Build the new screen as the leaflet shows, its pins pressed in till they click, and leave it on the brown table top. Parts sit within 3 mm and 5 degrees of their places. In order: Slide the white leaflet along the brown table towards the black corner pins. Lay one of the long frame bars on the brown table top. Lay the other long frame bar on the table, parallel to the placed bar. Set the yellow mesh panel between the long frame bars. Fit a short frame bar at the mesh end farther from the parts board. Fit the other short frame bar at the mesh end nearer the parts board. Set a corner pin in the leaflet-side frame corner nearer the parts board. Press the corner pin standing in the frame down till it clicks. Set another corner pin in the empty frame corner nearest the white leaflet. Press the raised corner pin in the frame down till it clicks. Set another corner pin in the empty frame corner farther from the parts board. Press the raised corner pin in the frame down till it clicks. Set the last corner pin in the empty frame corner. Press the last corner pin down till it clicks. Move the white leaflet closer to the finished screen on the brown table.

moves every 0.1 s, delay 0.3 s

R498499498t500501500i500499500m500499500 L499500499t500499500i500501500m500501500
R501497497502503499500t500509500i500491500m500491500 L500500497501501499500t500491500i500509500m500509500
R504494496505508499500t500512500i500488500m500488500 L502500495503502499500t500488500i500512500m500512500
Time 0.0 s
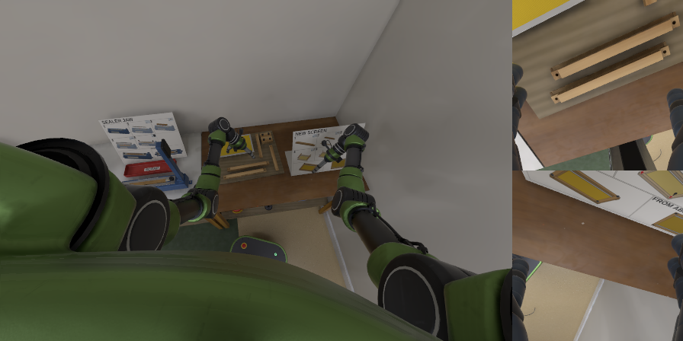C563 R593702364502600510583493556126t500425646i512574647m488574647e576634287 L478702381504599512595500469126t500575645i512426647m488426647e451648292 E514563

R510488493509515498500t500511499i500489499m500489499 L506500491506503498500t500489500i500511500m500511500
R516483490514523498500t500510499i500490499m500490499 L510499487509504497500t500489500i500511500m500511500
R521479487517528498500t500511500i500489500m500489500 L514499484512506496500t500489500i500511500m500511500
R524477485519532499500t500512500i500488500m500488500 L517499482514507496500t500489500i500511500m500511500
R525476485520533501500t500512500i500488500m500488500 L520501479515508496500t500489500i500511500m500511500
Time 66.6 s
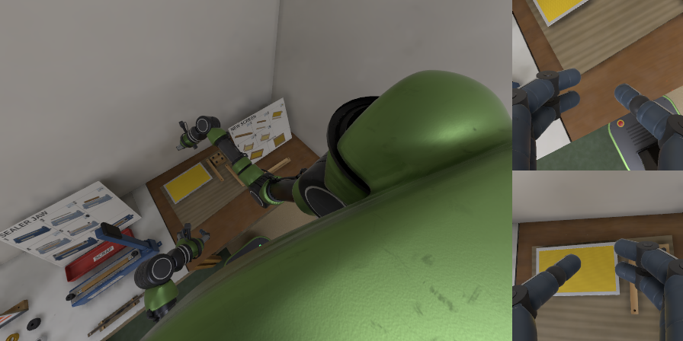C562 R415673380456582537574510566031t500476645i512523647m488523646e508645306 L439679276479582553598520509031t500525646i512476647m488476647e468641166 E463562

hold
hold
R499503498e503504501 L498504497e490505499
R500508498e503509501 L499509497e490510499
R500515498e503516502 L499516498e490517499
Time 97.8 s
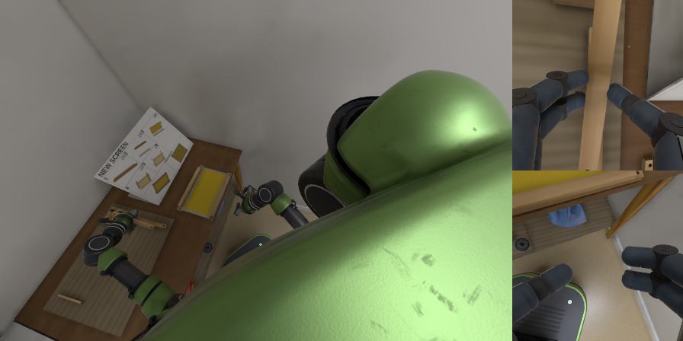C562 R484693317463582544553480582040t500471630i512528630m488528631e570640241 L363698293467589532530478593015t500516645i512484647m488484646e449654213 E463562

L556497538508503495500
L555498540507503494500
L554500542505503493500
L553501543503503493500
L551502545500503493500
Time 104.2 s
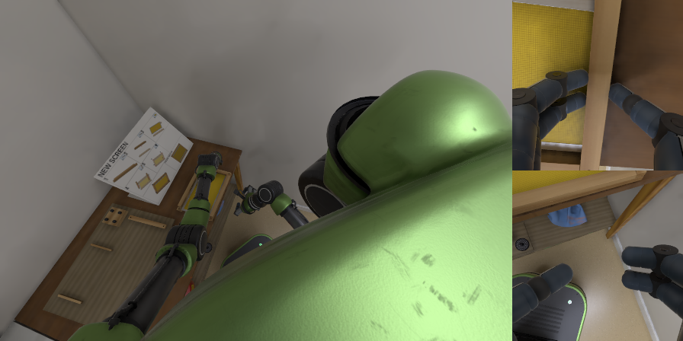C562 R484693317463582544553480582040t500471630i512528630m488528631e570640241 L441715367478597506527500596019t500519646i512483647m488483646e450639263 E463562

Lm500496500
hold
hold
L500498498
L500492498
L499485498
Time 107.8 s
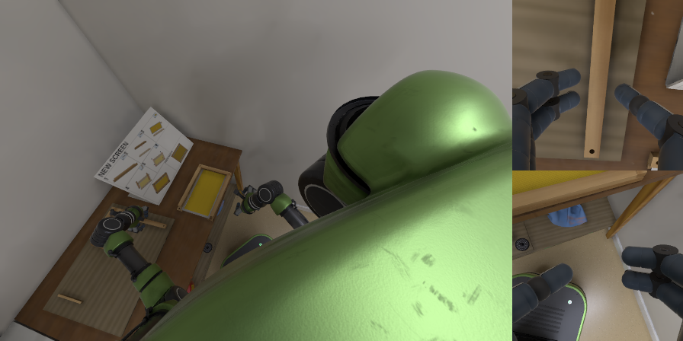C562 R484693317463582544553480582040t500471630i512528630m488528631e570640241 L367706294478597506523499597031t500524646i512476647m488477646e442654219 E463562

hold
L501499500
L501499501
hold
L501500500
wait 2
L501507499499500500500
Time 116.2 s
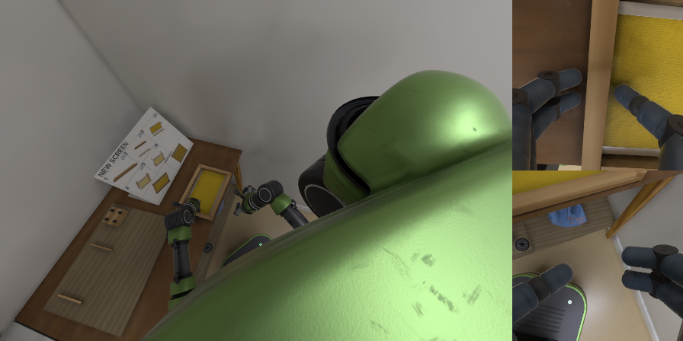C562 R484693317463582544553480582040t500471630i512528630m488528631e570640241 L423715306479598506529500596030t500524645i512477647m488477647e453654203 E463562

L500475499
L500477500
L500485500
hold
hold
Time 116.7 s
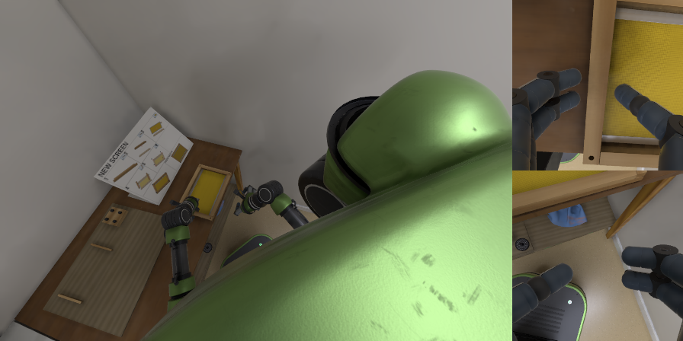C562 R484693317463582544553480582040t500471630i512528630m488528631e570640241 L423709306479598506529500596031t500525645i512477647m488477647e453654202 E463562

hold
Li500499500
Lt500507502i500492502m500493502
Lt500524505i500476504m500476504
Lt500537503i500463502m500465502
Lt500541498i500463499m500459498
Lt500528495i500471496
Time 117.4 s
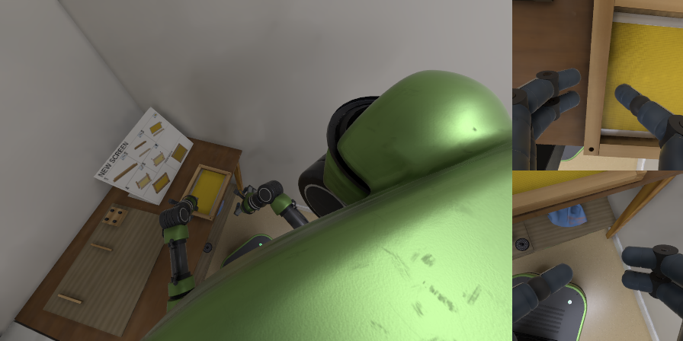C562 R484693317463582544553480582040t500471630i512528630m488528631e570640241 L423706306479598506529500596034t500526646i512475647m488475647e453654202 E463562

Lm500484496
Lt500505498i500493498m500494498
hold
L499500499t500496500i500504500m500504500
L490499498501500500500t500487500i500512499m500512500
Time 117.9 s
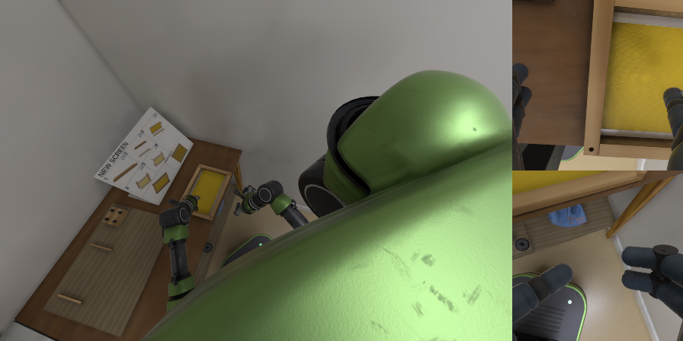C562 R484693317463582544553480582040t500471630i512528630m488528631e570640241 L423706306479598506529500596126t500573646i512428648m488428647e453654202 E463562

L479498497503500500500i500511499m500512500
L462497495504500501500t500489499i500510499m500511499
L448496493506501501500t500489500i500511500m500511500
L439495492507501502500t500488500i500512500m500511500
L434495491507501502500t500487500i500512500m500512500
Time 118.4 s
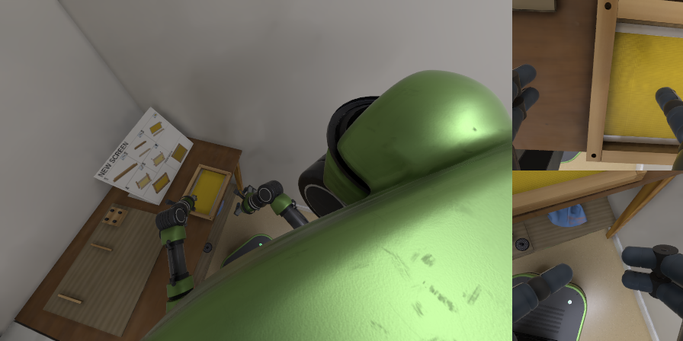C562 R484693317463582544553480582040t500471630i512528630m488528631e570640241 L419706305479597508529499596107t500563646i512438647m488439647e453654202 E463562

L433495491507500503500t500488496i500512497m500512497
L432496491507500504500t500488490i500512491m500512491
L433496490507500504500t500487485i500513485m500513485
L433496489507500505500t500488488i500511487m500511487
L433496488507499506500t500489494i500511493m500510493
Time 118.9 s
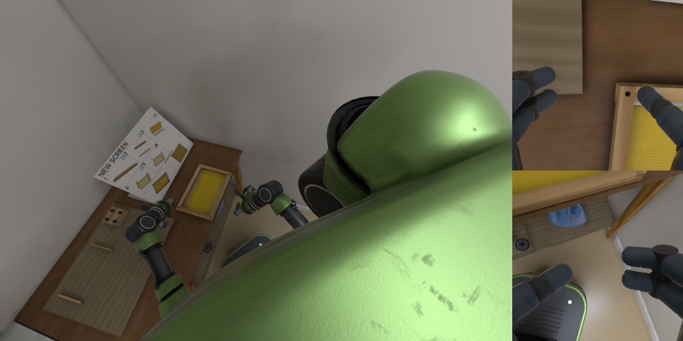C562 R484693317463582544553480582040t500471630i512528630m488528631e570640241 L393704302477596518530490595070t500544643i512457645m488457645e454654207 E463562

L433496487507499508500t500490498i500511498m500510498
L434497486506498510500t500489499i500512499m500512499
L435498485506498511500t500497498i500502499m500502499
L435499485505497511500t500497500i500502500m500503500
L434499487504497511500t500499500m500501500
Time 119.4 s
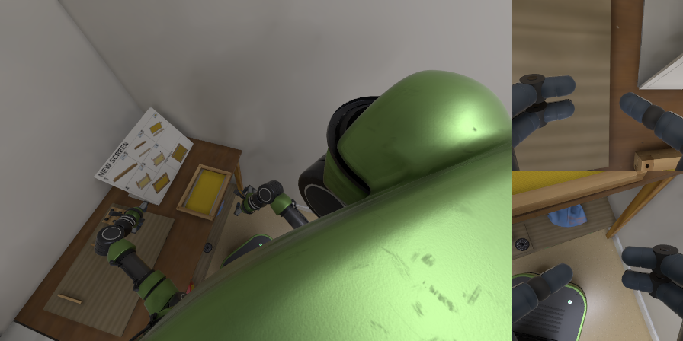C562 R484693317463582544553480582040t500471630i512528630m488528631e570640241 L364703297469591527531482593033t500525630i512476631m488475631e446654215 E463562

L434500491502497509500t500496499i500503499m500503499
L435501495499496505500t500499500i500501500m500501500
L444502501495491494500t500498499i500502499m500502499
L455502506493485483500t500499501i500502501m500502501
L469503509491479475500t500499500i500501500m500501500
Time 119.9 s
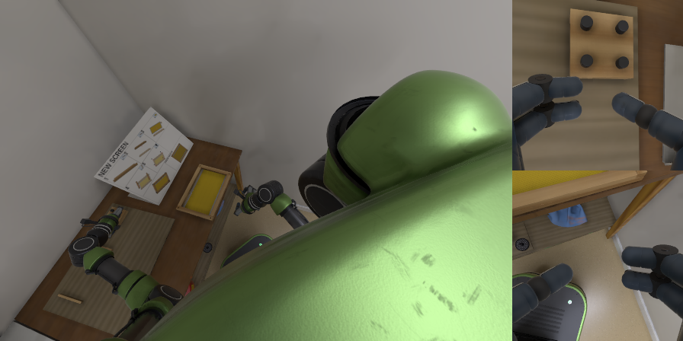C562 R484693317463582544553480582040t500471630i512528630m488528631e570640241 L335703293456584531530481593023t500520629i512480630m488480630e434652220 E463562

L480503510490476472500t500499501i500502501m500501501
L488503510489476472500t500498500i500501500m500501500
L493502510488477474500t500500501i500500501m500500501
L496501508489480479500i500501500m500501500
L498500506491485485500t500501500
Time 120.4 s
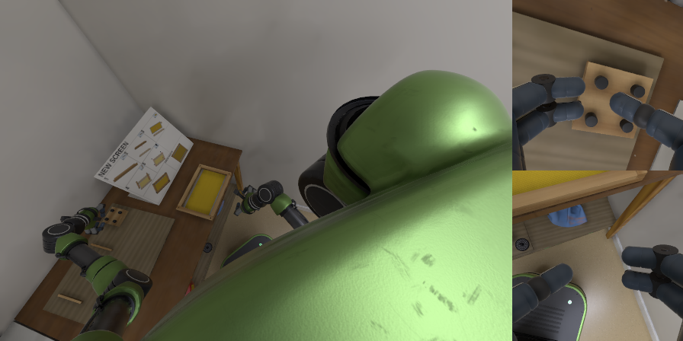C562 R484693317463582544553480582040t500471630i512528630m488528631e570640241 L319705295476596513502487599020t500519629i512482631m488482631e412644231 E463562

L499500503495491491500
L500499501497495496500
hold
hold
L501499499500500500500
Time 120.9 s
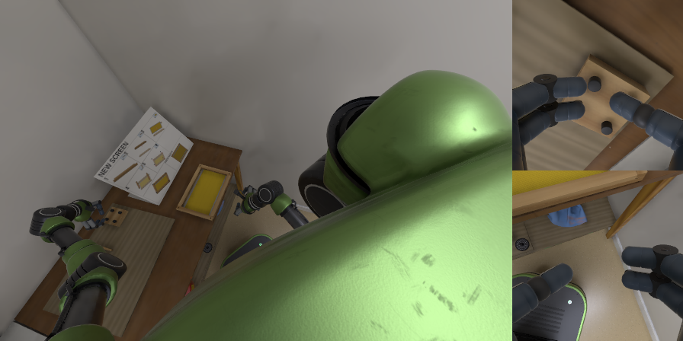C562 R484693317463582544553480582040t500471630i512528630m488528631e570640241 L318706297500600497477503597019t500519630i512483631m488482631e397631241 E463562

hold
hold
L501506499
L502512499501500500500
L502517499
L502517499
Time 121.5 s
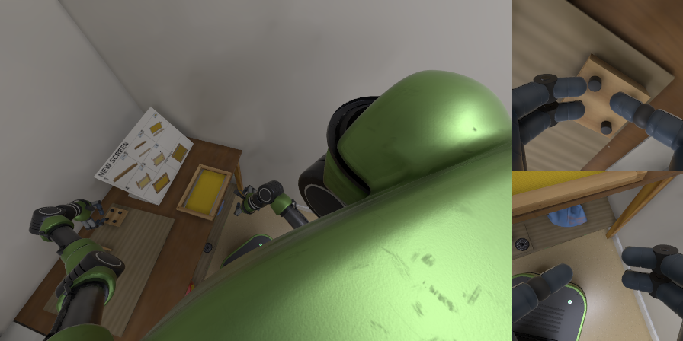C562 R484693317463582544553480582040t500471630i512528630m488528631e570640241 L318706297501600496476504597019t500519629i512483631m488482631e396630242 E463562

L501512500
L501506500
hold
hold
hold
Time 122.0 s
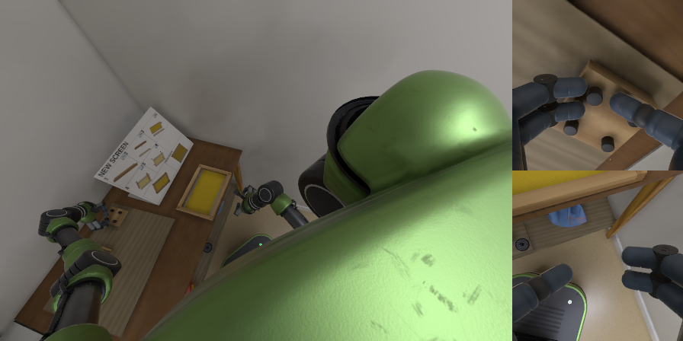C562 R484693317463582544553480582040t500471630i512528630m488528631e570640241 L318713297501600497476503597019t500519629i512483631m488483631e394629242 E463562

hold
hold
L502500499
hold
hold
Lt500501501
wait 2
Lt500496501i500505500m500505500
hold
Lt500495500i500505500m500505500
Lt500495500i500505500m500505500
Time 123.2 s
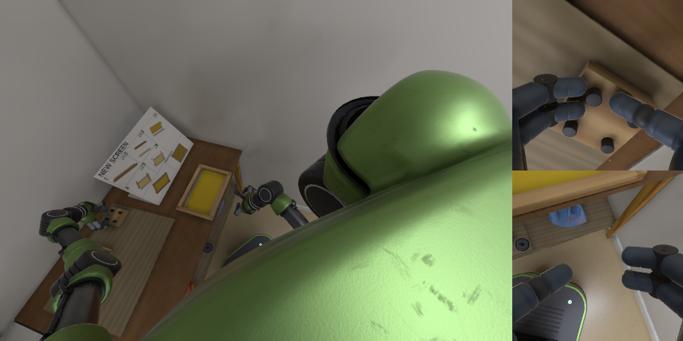C562 R484693317463582544553480582040t500471630i512528630m488528631e570640241 L318713297501600497476503597018t500518629i512483631m488483631e394629242 E463562

Lt500495500i500505500m500505500
Lt500495501i500505500m500505500
Lt500500499i500501499m500501499
Lt500498498i500502498m500502498
L501498499
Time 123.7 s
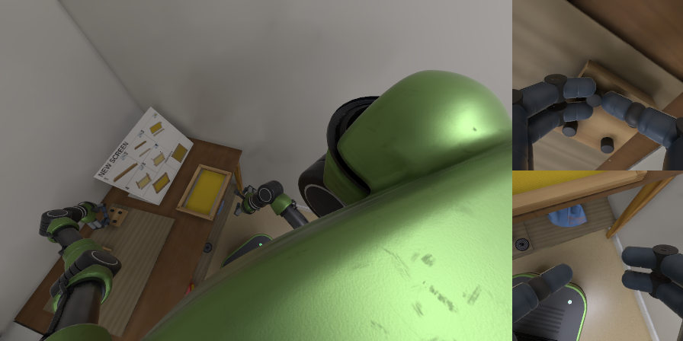C562 R484693317463582544553480582040t500471630i512528630m488528631e570640241 L318713297501600497476503597004t500511629i512490631m488490631e394629242 E463562

L501493500t500497499
L501487500
L501480500
L505475500502501503500
L513472501505503507500
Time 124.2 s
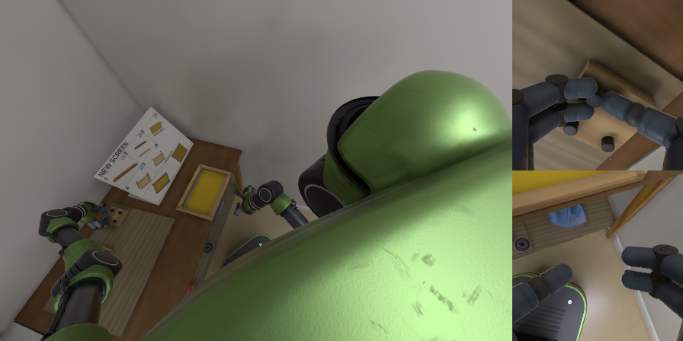C562 R484693317463582544553480582040t500471630i512528630m488528631e570640241 L318712297501600497476503597004t500511629i512491630m488490631e394629242 E463562

L525473503510506513500
L537478504515509518500
L549483505519511523500
L556487506520512526500
L561489507519513525500
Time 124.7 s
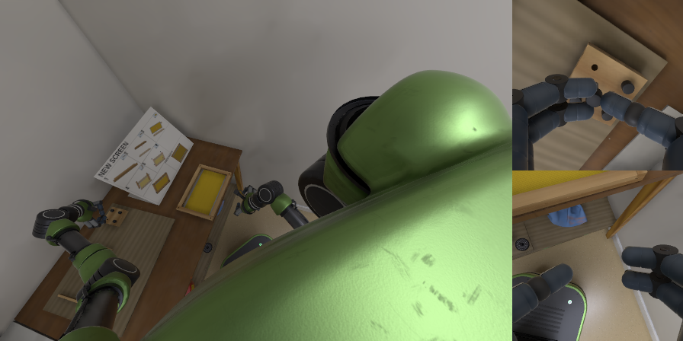C562 R484693317463582544553480582040t500471630i512528630m488528631e570640241 L323702298492600504480494598003t500511629i512491631m488490631e404637238 E463562

L564491509515514522500
L565494510511514517500
L565497510507515512500
L565498510502515506500
L564500511498515501500
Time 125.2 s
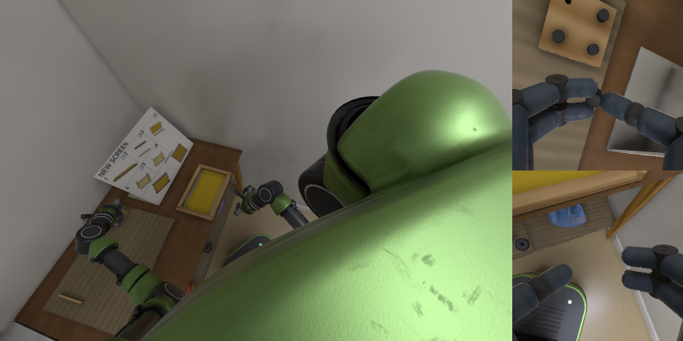C562 R484693317463582544553480582040t500471630i512528630m488528631e570640241 L345697302463587533505467594003t500511629i512491631m488490631e435652222 E463562

L564501512492515497500
L563503512486514494500
L561504513480514490500
L557506513475513486500
L552509512472512483500
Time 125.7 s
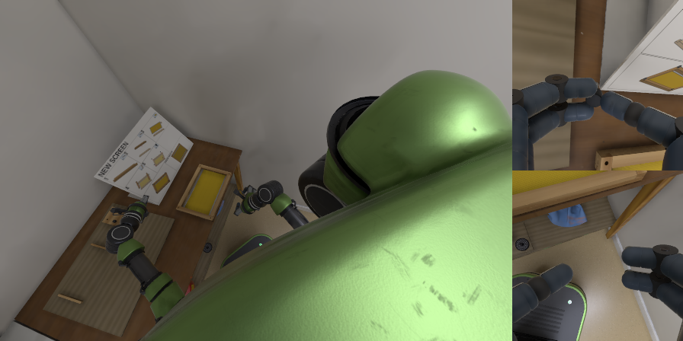C562 R484693317463582544553480582040t500471630i512528630m488528631e570641241 L375697308468587538529471591003t500511629i512491631m488490631e451654211 E463562

L547511511471511482500
L538514508475509485500
L526517506482506489500
L515516502490504493500
L507511501
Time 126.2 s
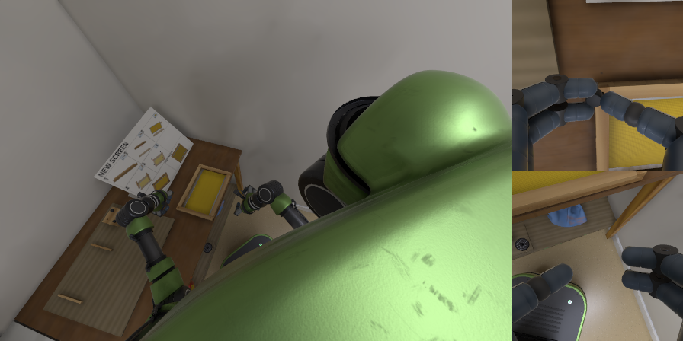C562 R484693317463582544553480582040t500471630i512528630m488528631e570640241 L396701312490599509540496591003t500511629i512491631m488490631e445654218 E463562

hold
hold
hold
hold
hold
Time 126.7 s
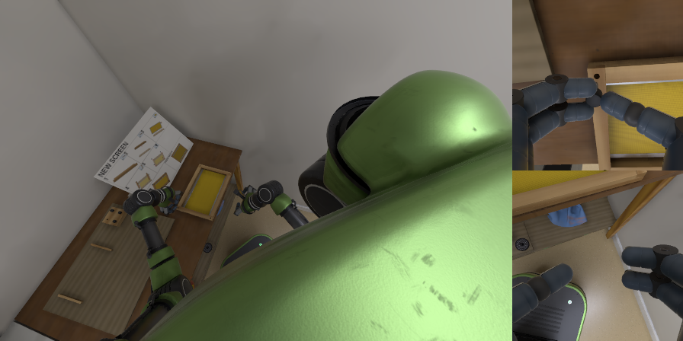C562 R484693317463582544553480582040t500471630i512528630m488528631e570640241 L402706313498600497544504589003t500511629i512491631m488490631e441653226 E463562

L500499499
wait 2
L500503499
L500507499499499500500
L500510499
L500510499
L501509499
L501507499
L501507499
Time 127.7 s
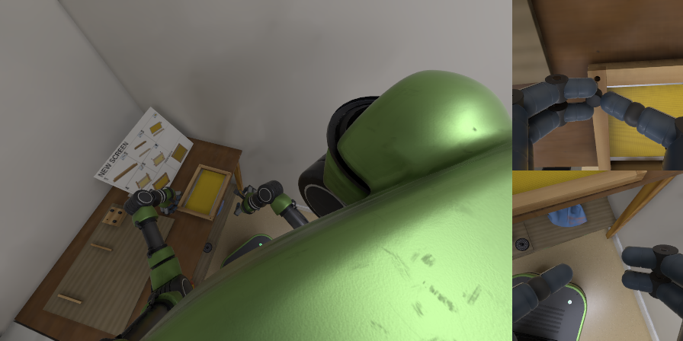C562 R484693317463582544553480582040t500471630i512528630m488528631e570640241 L401708312498600496544504590003t500511629i512491631m488490631e441653226 E463562

L500507499
hold
L500505499
hold
L500504499500500499500
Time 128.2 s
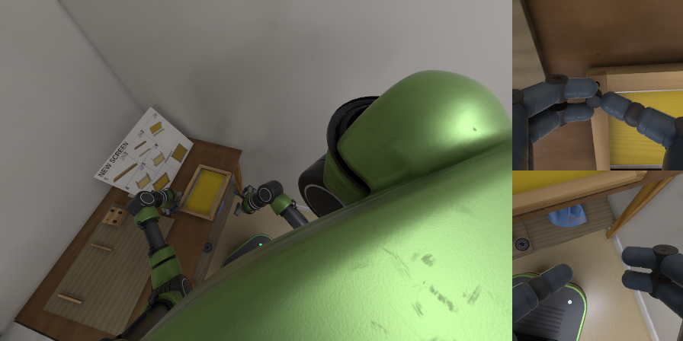C562 R484693317463582544553480582040t500471630i512528630m488528631e570640241 L401711313498600496544504590003t500511629i512491630m488490630e441653226 E463562

hold
hold
hold
L501499498
L500495498t500497499i500501501m500501501
